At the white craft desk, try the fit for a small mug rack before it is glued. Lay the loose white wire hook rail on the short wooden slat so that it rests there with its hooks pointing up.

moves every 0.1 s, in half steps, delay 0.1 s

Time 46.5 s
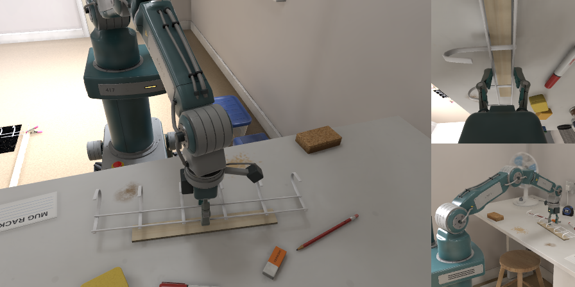C539 R497621344499600500516500401037

R504514486499500498500
R501506496
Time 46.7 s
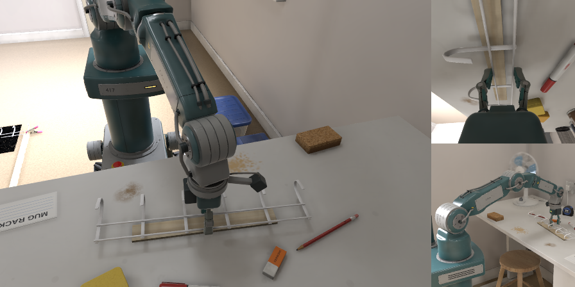C539 R498623342499600500516500401037

R498500501
R498498501
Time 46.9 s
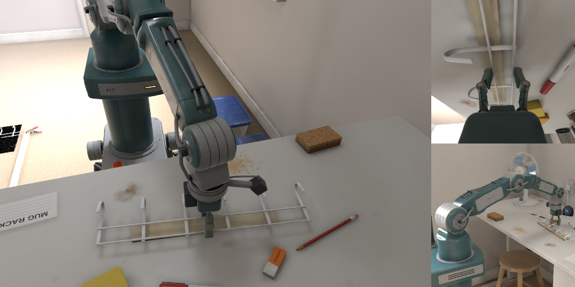C539 R498624341500600500516500401037

hold
hold
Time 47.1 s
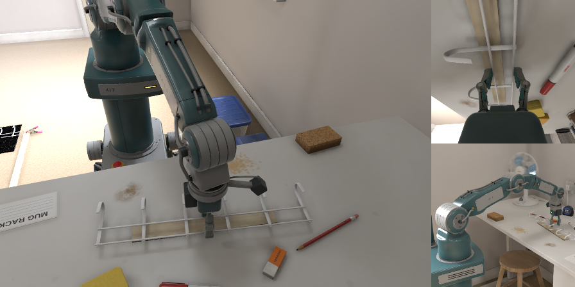C539 R499624341500600500516500401037

hold
R496504501
R494512502500498500500
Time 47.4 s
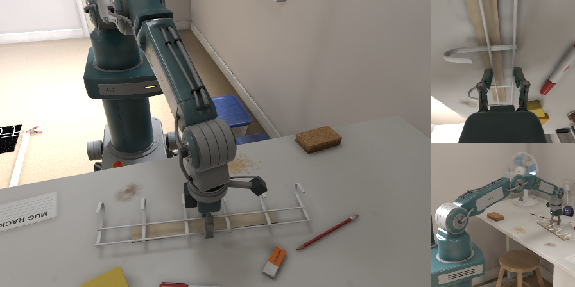C539 R498624341500600500516500401037

R494516502
R494514500
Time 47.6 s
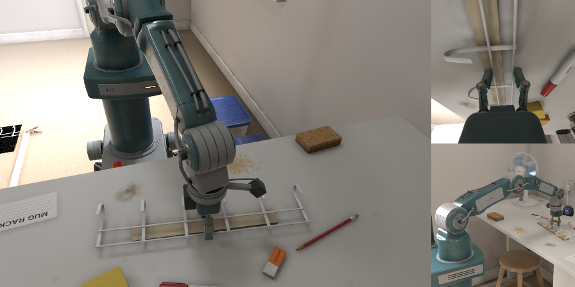C539 R498625341500600500516500401037

R496512499
R496508501
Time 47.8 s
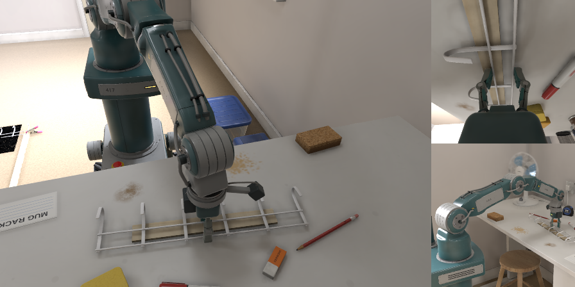C539 R498628341500600500517500401037

R499502502
hold
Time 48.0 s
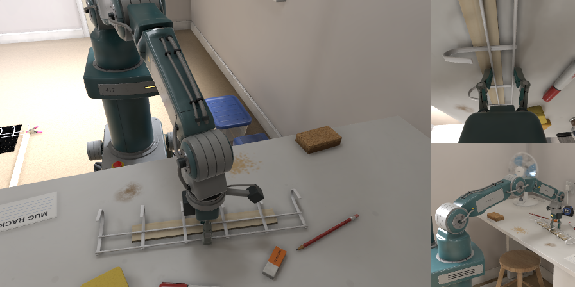C539 R498629341500600500517500401037

hold
R499502502499500498516
hold
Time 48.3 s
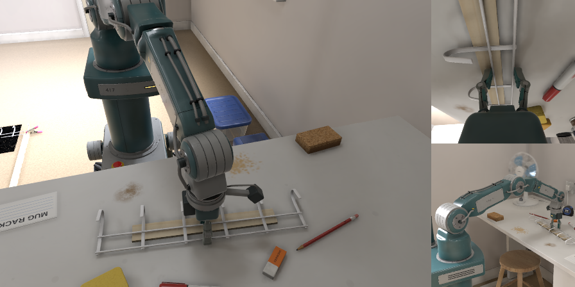C539 R498629341500600500517500401037

R497500503
hold
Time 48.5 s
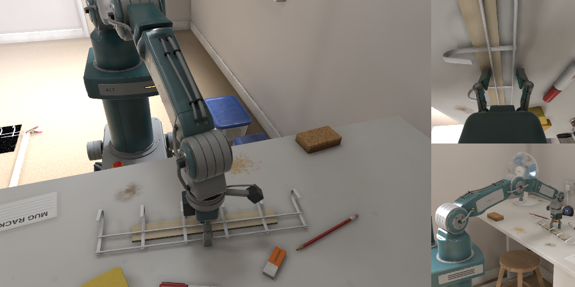C539 R498630341500600500517500401051

R498488501
R498474501
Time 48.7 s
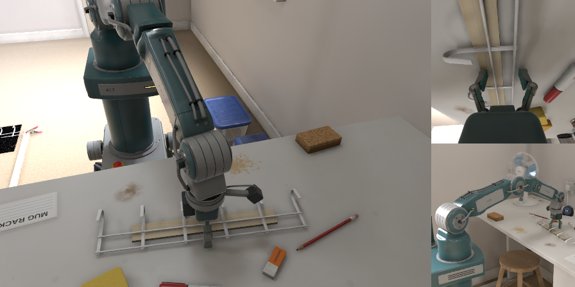C539 R498630341500600500517500401053

R499452502
R497430503
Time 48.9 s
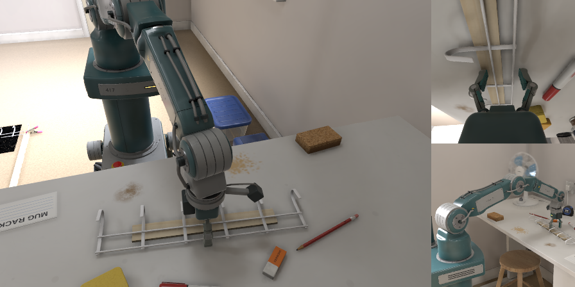C539 R498627341500600500517500401053

R498414501
R498410501
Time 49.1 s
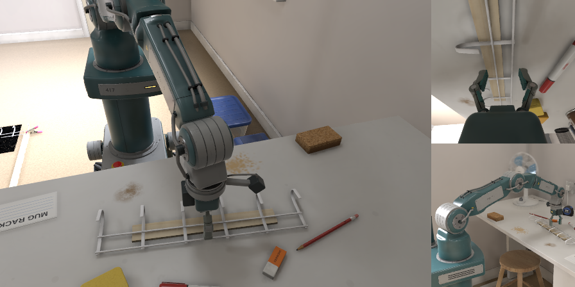C539 R498623341500600500517500401053

R498422501
R498444501
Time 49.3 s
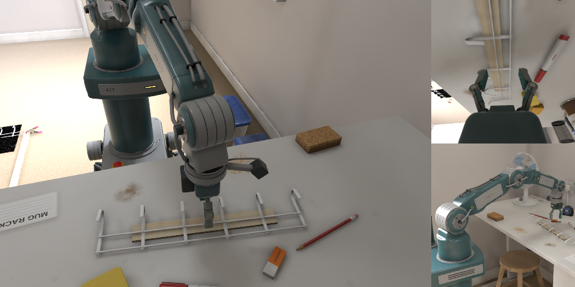C539 R498611341500600500517500401053

R496468501
hold
